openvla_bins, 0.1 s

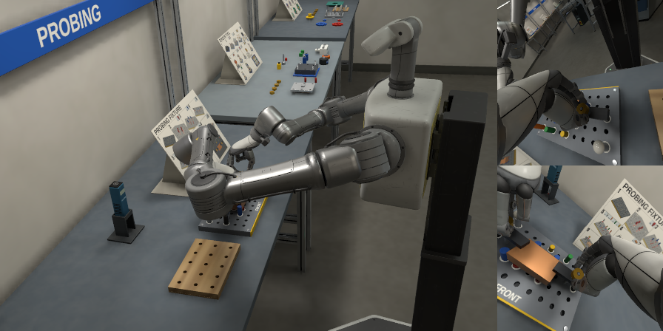R -23 26 1818, 5 88 48, -98 -4 19, 20, tips 16 33 134, 25 69 135, 7 69 135, -11 45 61. L -71 112 1667, 5 87 49, -94 20 -27, 20, tips 16 -32 134, 26 -68 136, 7 -68 134, -11 -46 61. Base. Camera 1000, -5 -87 -48

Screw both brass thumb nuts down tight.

128 128 128 129 140 135 52 128 127 128 128 128 128 128 128 128 128 128 128 128 128 128 129 141 134 48 128 128 128 128 127 128 128 127 128 128 128 128 128 128 128
